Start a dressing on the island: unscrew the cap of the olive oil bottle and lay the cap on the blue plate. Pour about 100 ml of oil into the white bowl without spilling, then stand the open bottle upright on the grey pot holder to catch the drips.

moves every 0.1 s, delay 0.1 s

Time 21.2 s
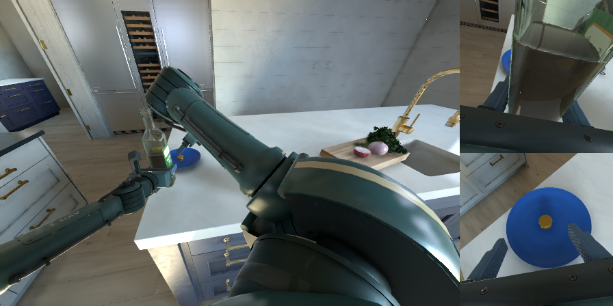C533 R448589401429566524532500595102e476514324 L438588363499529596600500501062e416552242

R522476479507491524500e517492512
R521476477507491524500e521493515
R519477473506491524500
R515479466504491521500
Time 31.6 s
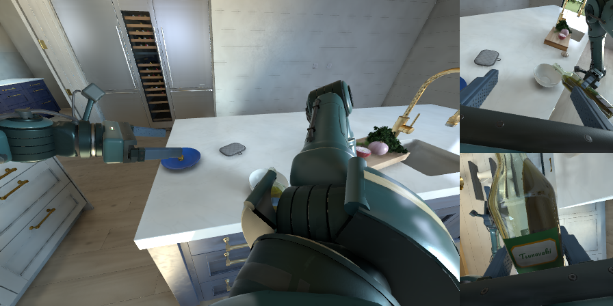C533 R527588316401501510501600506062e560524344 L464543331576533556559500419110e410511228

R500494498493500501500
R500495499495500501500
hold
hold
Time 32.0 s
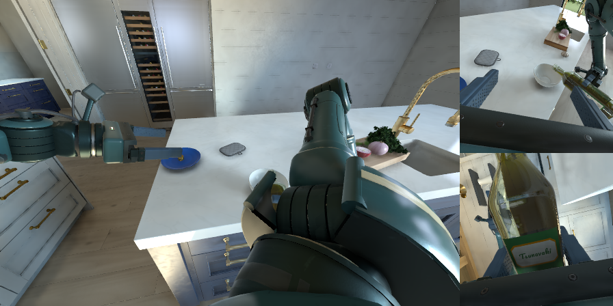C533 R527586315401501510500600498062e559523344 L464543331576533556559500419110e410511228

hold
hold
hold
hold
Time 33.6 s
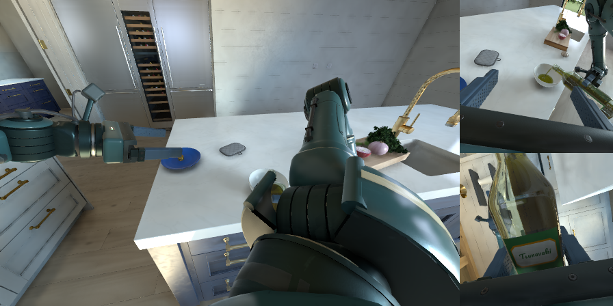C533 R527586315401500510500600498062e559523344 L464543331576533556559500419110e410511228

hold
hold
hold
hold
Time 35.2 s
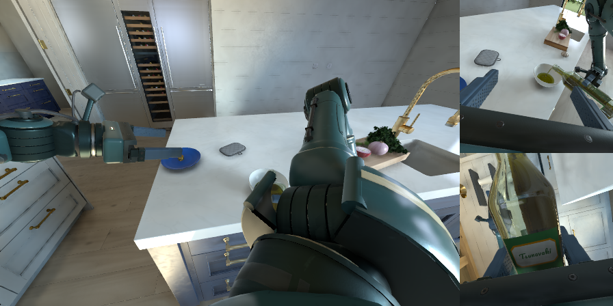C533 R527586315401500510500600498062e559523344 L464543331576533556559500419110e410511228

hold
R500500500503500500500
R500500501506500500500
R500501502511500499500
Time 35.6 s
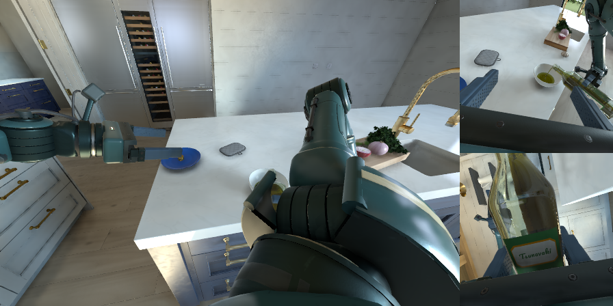C533 R527587316401500510501600503062e560523344 L464543331576533556559500419110e410511228

R500502503516500498500
R501500504519500498500
R501497505519500498500
R501491507519500498500
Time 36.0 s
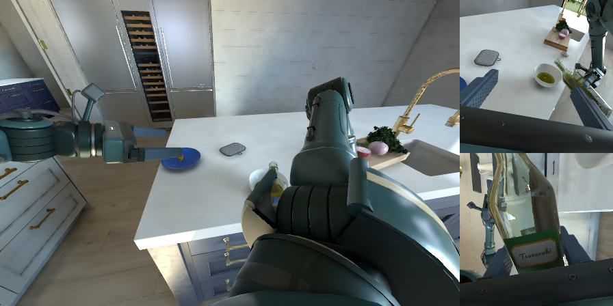C533 R528587317401501510504595530062e560522343 L464543331576533556559500419110e410511228

R500486508518499499500
R500484508518499499500
R501483506518500499500
R501484503518500498500
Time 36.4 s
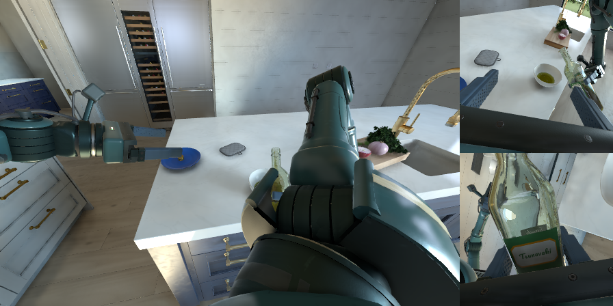C533 R528581321400500510506582557062e557515342 L464544331576533556559500419110e410511228

R499484503518500498500
R496483509517502499500
R493482517514504499500
R488479530512506498500
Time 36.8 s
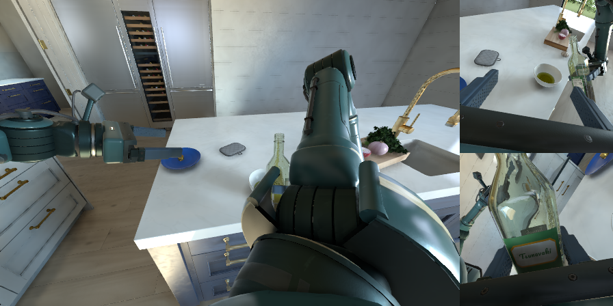C533 R526574325401500513510564576062e553508340 L464543331576533556559500419110e410511228

R483477541510509498500
R481475546509511499500
R481475548509511498500
R481474549508511498500e473472483
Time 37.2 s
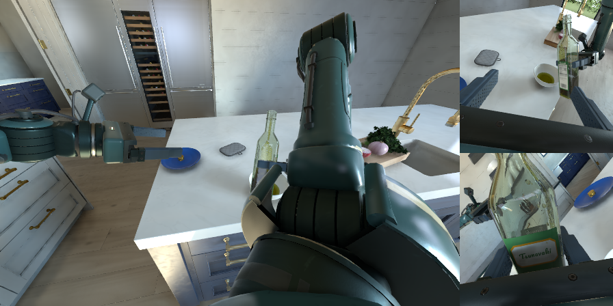C533 R518564344404500527524551583062e543494334 L464544331576533556559500419110e410511228

R481473549508512498500e474475483
R481474549508512497500e477477481
R481475548508511496500e480479480
R481474549508511496500
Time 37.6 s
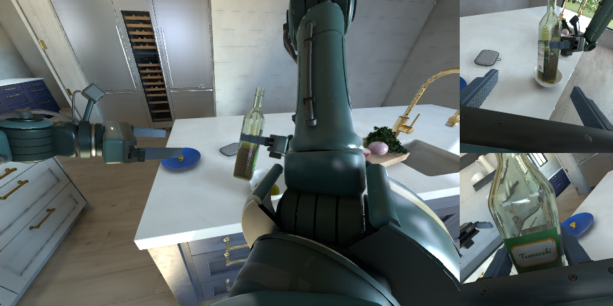C533 R509553365410500543540539583062e533484326 L464544331576533556559500419110e410511228

R482474549508512496500
R483474549507512495500e466493489
R483476549507511495500e464498493
R484485549507509495500e476504501
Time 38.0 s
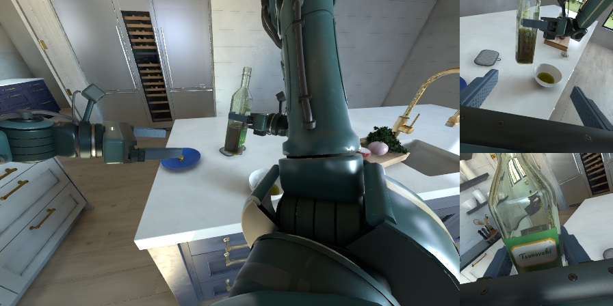C533 R501543386418501557555525579062e520480321 L464544331576533556559500419110e410511228

R490497549506508496500e489511511
R497512548505506496500e497520523
R500523547505504496500e502529532
R502529546504502496500e505534534
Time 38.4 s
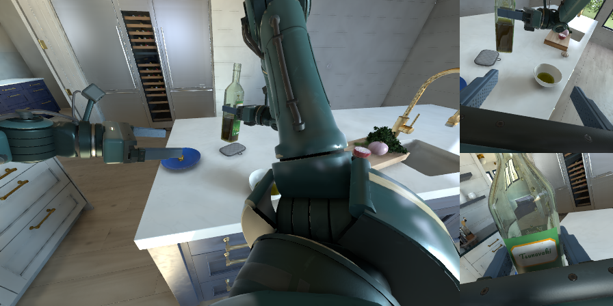C533 R498547407423500564563515576062e518488330 L464544331576533556559500419110e410511228

R503532547504502496500e507538533
R504532547504503497500
R504531547504503497500
R503530546504502496500
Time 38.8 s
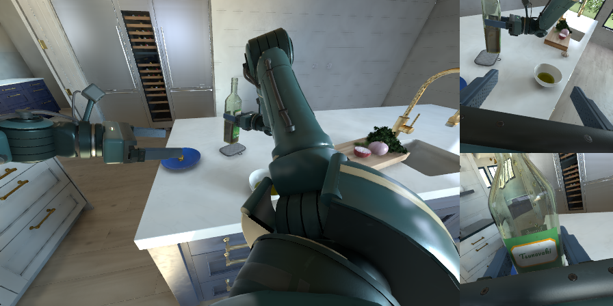C533 R498561427425500566566506575062e520506343 L464544331576533556559500419110e410511228

R503528542503502496500
R504521533503503498500
R504512521502502499500
R503505510501501499500
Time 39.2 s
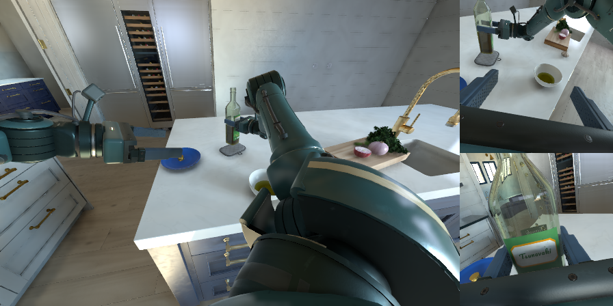C533 R499571441426500567567501574062e523522350 L464544331576533556559500419110e410511228

Re497505501
R501498501
hold
hold
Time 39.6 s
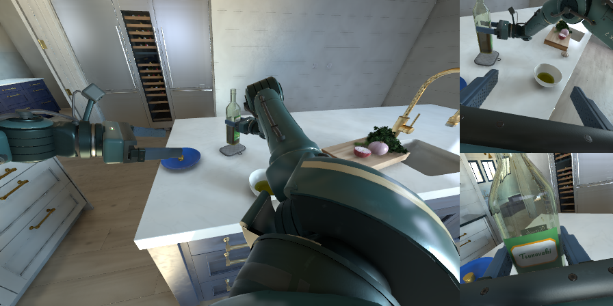C533 R499571443426500568568500574062e522523350 L464544331576533556559500419110e410511228

R500502499
R500507499
R501513500e497513503
R501516501e493518503
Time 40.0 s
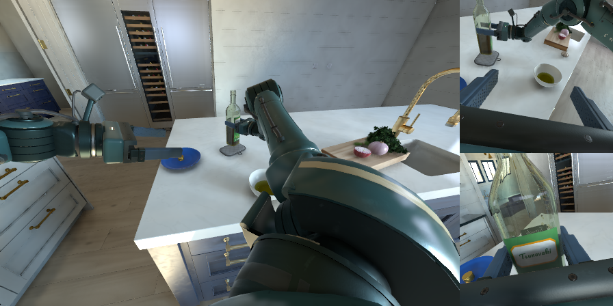C533 R500575443426500568568500574062e521526351 L464544331576533556559500419110e410511228

R500517500e495518503
R500513500
R501509500
R501506499
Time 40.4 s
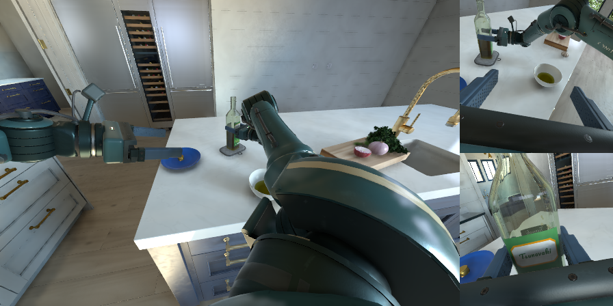C533 R500581443426500568568500574062e520532352 L464543331576533556559500419110e410511228

R500506499
R500506500e496505500
hold
hold
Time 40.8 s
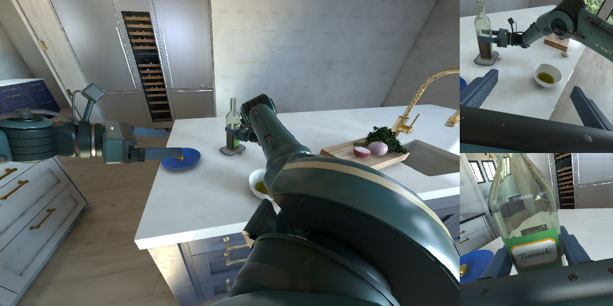C532 R499581443426499568568499574062e519534352 L464544331576533556559500419110e410511228

hold
R501504500
R501504500499500500540 L500500501
R501503500499500500540
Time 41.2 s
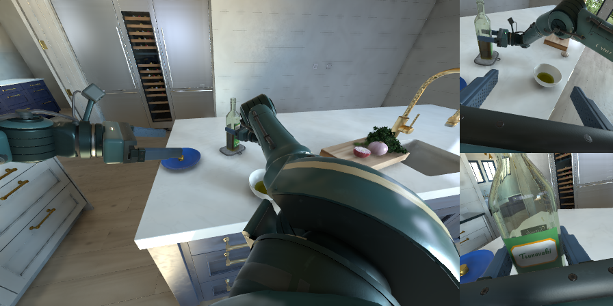C532 R499581443426499567567500574062e519534352 L464544331576533556559500419110e410511228

R501502500499500499540
R500498500500500500540
hold
hold
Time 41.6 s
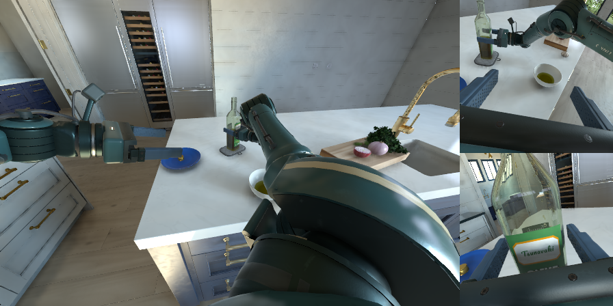C533 R500581443426500567567500574097e519534352 L464543331576533556559500419110e410511228

hold
R502500498
R505498495
R513495489
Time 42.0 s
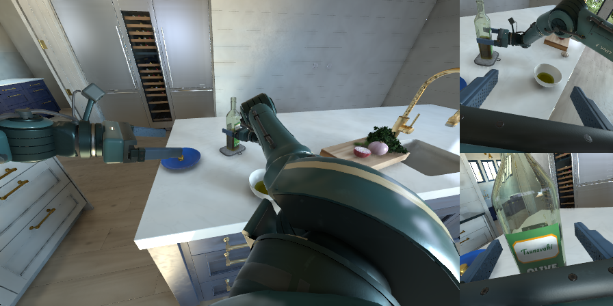C533 R501581442426500568568500574110e519533352 L464543331576533556559500419110e410511228

R520492482
R524491478
R525490476
R526490476
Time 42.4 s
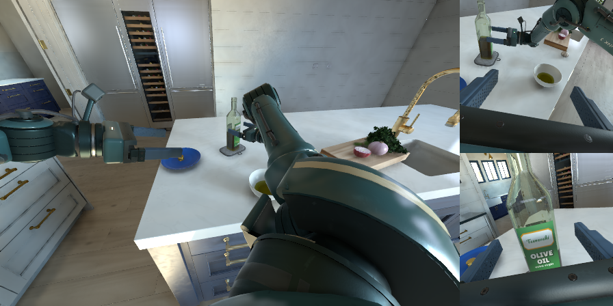C533 R511578433426500568568500574110e521525351 L464544331576533556559500419110e410511228

R525490477500500500500
R519492482
R513495487
R506498494
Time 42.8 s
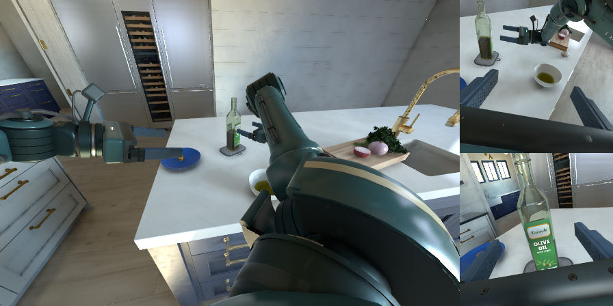C533 R519574425426500568568500574110e523521350 L464543331576533556559500419110e410511228

hold
hold
hold
R500500500
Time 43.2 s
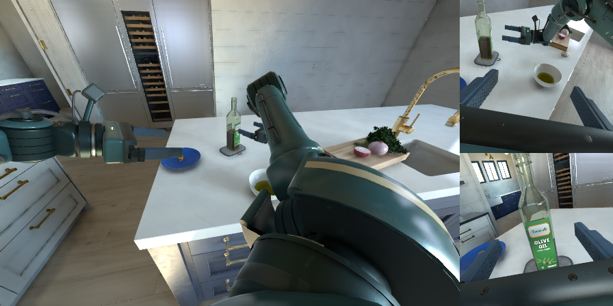C533 R520574424426500568568500574110e523521350 L464544331576533556559500419110e410511228

R500501500
hold
hold
hold
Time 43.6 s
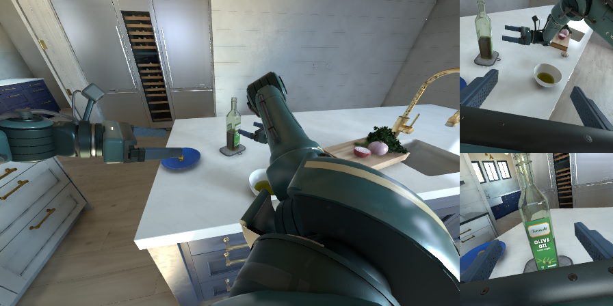C533 R520574424426500568568500574110e523521350 L464544331576533556559500419110e410511228

hold
hold
hold
hold
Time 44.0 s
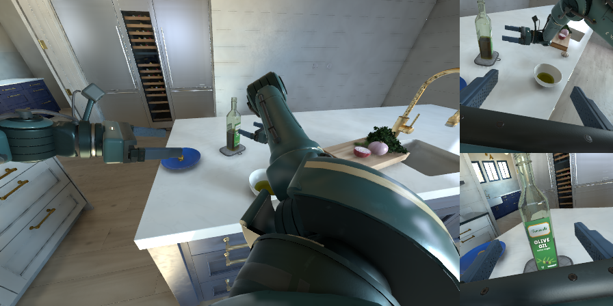C533 R520574424426500568568500574110e523521350 L464543331576533556559500419110e410511228

hold
hold
hold
hold
